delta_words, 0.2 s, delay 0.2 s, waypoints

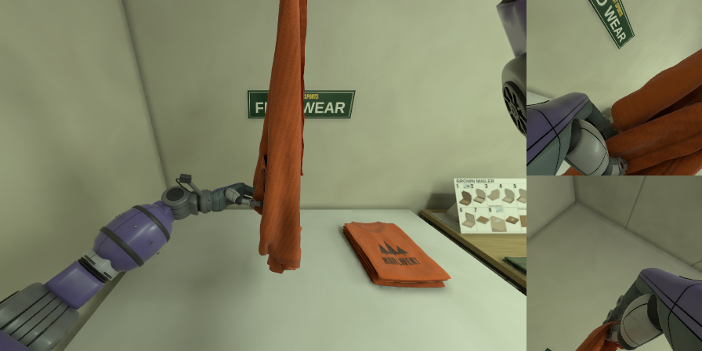R 63 -256 414, -15 47 87, -8 -88 46, 0, tips 14 39 125, 21 49 125, 5 48 126, -12 47 122. L -6 248 415, 91 7 -42, -42 0 -91, 8, tips 15 -31 124, 21 -55 126, 4 -54 126, -13 -52 122. Base. Head 0 23. Camera 1466, 0 39 92, 100 0 0

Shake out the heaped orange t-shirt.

R up 1t507540477i496476486m501487493r500500500 L left 48 up 10 tipaway 0 close 8t500492500i500508499m500507499r500505499 B500500500 E501503
